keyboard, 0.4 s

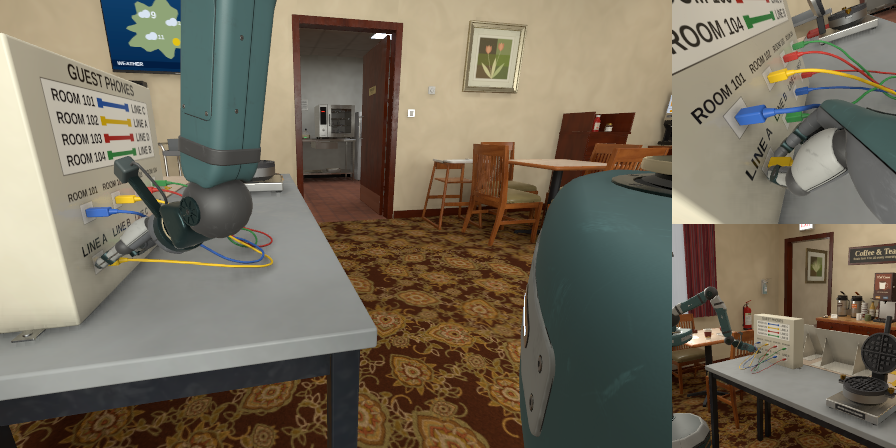R -335 177 430, -85 50 -15, -14 7 99, 2, tips 14 35 123, 16 60 126, 7 44 67. Base. Camera 1023, 0 28 96, 100 0 0

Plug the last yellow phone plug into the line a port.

> w1 z15 thumb 1 -6 2 index -1 4 0 B 0 0 -0.1
